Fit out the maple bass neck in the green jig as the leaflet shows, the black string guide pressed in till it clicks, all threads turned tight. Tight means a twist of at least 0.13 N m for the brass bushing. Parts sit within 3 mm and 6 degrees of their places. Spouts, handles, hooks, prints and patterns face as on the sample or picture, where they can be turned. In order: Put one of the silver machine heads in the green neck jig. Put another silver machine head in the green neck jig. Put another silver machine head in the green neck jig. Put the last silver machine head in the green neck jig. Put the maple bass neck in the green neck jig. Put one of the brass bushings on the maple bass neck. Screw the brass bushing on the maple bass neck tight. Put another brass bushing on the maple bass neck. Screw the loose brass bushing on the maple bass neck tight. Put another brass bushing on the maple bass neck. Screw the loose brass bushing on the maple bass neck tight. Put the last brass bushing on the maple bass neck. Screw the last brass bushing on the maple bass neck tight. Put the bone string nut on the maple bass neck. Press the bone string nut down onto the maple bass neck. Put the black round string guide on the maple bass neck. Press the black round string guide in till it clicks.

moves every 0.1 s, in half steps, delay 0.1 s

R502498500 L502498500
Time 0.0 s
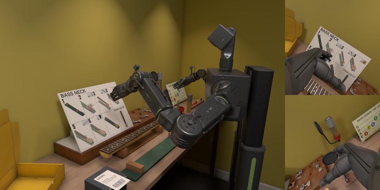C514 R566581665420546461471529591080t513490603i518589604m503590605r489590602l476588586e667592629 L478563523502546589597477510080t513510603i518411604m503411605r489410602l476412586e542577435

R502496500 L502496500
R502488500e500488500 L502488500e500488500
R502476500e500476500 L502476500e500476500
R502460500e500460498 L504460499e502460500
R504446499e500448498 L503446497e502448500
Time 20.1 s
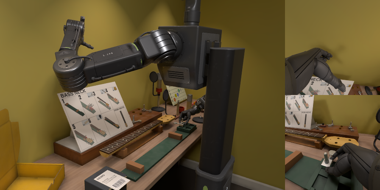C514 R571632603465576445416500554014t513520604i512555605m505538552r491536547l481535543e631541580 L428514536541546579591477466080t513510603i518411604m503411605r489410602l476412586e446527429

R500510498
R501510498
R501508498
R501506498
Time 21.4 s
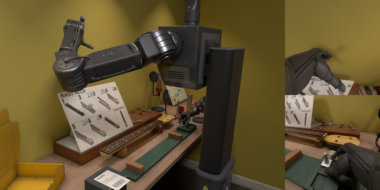C514 R570634603465575444415501553016t513518605i513555605m505538552r491536547l481535543e629544579 L428514536541546579591477466080t513510603i518411604m503411605r489410602l476412586e446527429

Rt500498500i500503500
Rt500495500i500508500m500500502r500499501l500499501
Rt499495500i499509500m500499505r500499504l500500502
Ri499509500r500499503l500499503
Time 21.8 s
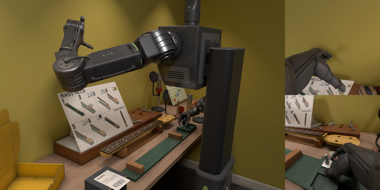C514 R570634603465575444415501553019t513516605i513558605m505538553r491535548l481535543e629544579 L428514536541546579591477466080t513510603i518411604m503411605r489410602l476412586e446527429

Ri500503500m500500505r500499506l501498505
Ri500499500m500500505
R501496498l500500502
R501494498t498499500m500499503r500500502l500500501
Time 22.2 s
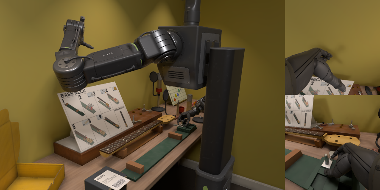C514 R570634603465575444415501553025t513513605i512564605m505537560r491534554l482533549e629544579 L428514536541546579591477466080t513510603i518411604m503411605r489410602l476412586e446527429

Rl500500501
Rt499502500m500500501
Rt500503500
Rt501503500
hold
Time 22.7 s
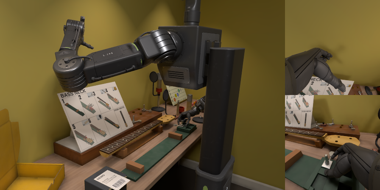C514 R570634603465575444416501553024t512514605i512564605m505536562r491534555l482533550e630543580 L428514536541546579591477466080t513510603i518411604m503411605r489410602l476412586e446527429

hold
R501480498
R502460500
R498432500
R486416503502502500500
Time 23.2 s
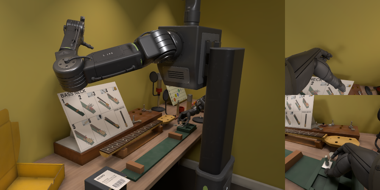C514 R570632603465575444415501553022t513516605i512564605m505537562r491534556l482533550e631541580 L428514536541546579591477466080t513510603i518411604m503411605r489410602l476412586e446527429

R456418513t501506499i501495499m500500499r500500499l501500500
R420430525500504502500t500501500i500499500m499500500r501500500
R390446537500506502500t500499500m500500501
R373458543m500500501
